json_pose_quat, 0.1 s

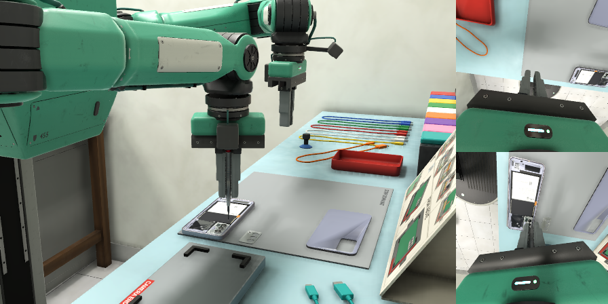R 511 -84 69, 0 0 -100, 93 37 0, 8. L 521 198 130, -1 0 -100, -1 -100 0, 8. Base. Camera 807 -786 337, -38 89 -26, 92 39 0
{"right": {"position": [0.511, -0.084, 0.069], "rotation": [0.000, 0.562, 0.827, 0.003], "gripper": 0.008}, "left": {"position": [0.521, 0.198, 0.130], "rotation": [0.001, -1.000, 0.006, 0.003], "gripper": 0.008}, "base": [0.000, 0.000, 0.000]}

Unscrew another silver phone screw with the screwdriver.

{"right": {"position": [0.512, -0.083, 0.071], "rotation": [0.000, 0.649, 0.761, 0.002], "gripper": 0.000}, "left": {"position": [0.521, 0.199, 0.131], "gripper": 0.009}}
